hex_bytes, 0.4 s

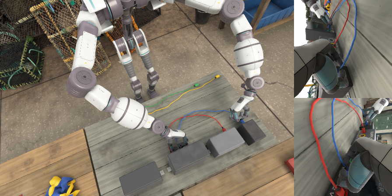R 74 1108 245, 16 74 -65, 91 14 39, 7, tips 24 38 133, 27 78 135, 9 54 91. L 473 1108 412, 23 74 -63, 92 4 38, 3, tips 25 -41 132, 27 -76 134, 9 -54 88. Base. Camera 1149, -10 87 48, 99 12 0

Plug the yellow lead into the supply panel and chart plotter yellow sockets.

7DD7B45458F483695CDD98008008008008008008008008007DA80752D6BA7E56A8DA180380C8027FE7F98047F4803809800800800
